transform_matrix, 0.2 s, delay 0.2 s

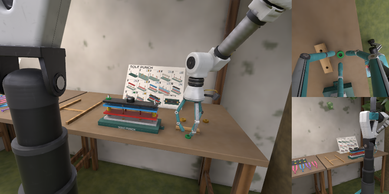R 227 -476 34, 0 0 -100, -54 84 0, 37, tips 0 -25 199, 21 13 199, -21 13 199. Base. Camera -338 -275 351, 96 -1 -29, 0 -100 4
matrix: -0.840 -0.542 0.000 0.227 -0.542 0.840 0.000 -0.476 0.000 0.000 -1.000 0.034; gripper: 0.037; thumb: 0.000 -0.025 0.199; index: 0.021 0.013 0.199; middle: -0.021 0.013 0.199
base: 0.000 0.000 0.000

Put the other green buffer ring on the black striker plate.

matrix: -0.845 -0.535 0.001 0.227 -0.535 0.845 -0.001 -0.475 0.000 -0.001 -1.000 0.023; index: 0.021 0.012 0.199
